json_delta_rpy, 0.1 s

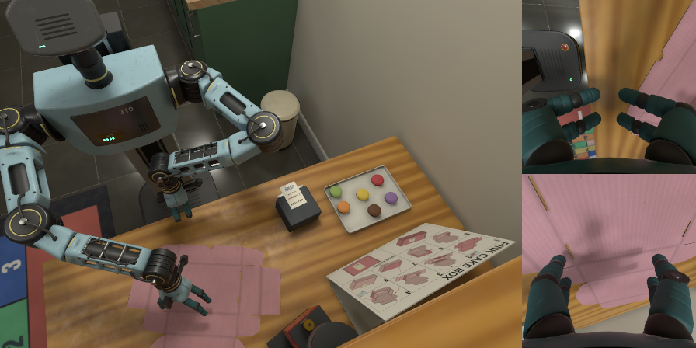R 597 1 848, 33 -1 -95, 49 86 16, 112, tips 19 -66 131, 19 66 131, -19 66 131, -19 -66 131. L 320 72 865, 21 0 -98, 98 0 21, 20, tips 19 18 109, 19 -18 109, -19 -18 109, -19 18 109. Base. Camera 731 173 1795, -43 18 -89, 37 93 2

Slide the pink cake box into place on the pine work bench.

{"right": {"position": {"x": -7.8, "y": 1.7, "z": 3.9}, "rotation": {"roll": 0.3, "pitch": 3.8, "yaw": 1.6}}}
